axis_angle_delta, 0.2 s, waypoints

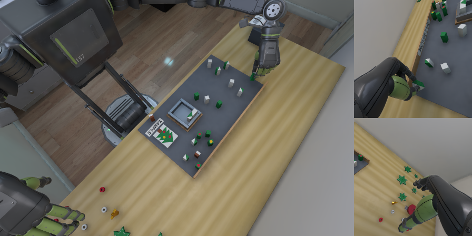R 479 -334 274, 0 0 -100, 100 0 0, 96, tips 15 -12 123, 21 106 124, 4 106 125, -13 107 122, -28 104 102. L 614 392 81, 1 0 -100, -65 76 -1, 4, tips 15 -33 125, 16 -60 126, 7 -44 69, -10 -41 61, -22 -40 55. Base. Camera 673 -151 672, -28 28 -92, 77 64 -4

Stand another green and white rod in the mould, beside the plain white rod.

right position: 0.0 0.0 0.0
left position: -1.7 -4.3 1.7; rotation: 0.00 0.01 -1.00 6.2; gripper: 0.0; thumb: 0.1 -0.6 -0.1; index: 0.1 0.6 -0.2; middle: 0.0 0.0 0.0; ring: 0.0 0.0 0.0; little: 0.0 0.0 0.0
base: 0.0 0.0 0.0
